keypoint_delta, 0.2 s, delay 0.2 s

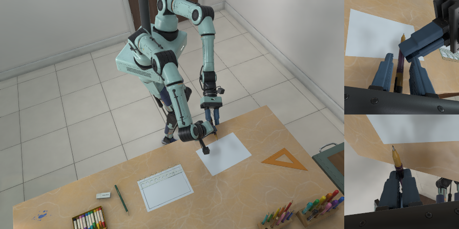R 87 1060 735, 49 70 52, -76 63 -13, 10. L 93 1057 775, 2 46 -89, -94 -29 -17, 30. Camera 1882, -7 78 62, 100 10 0

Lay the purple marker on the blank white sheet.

R500500500492507499508494502 L500500500528509505472491495
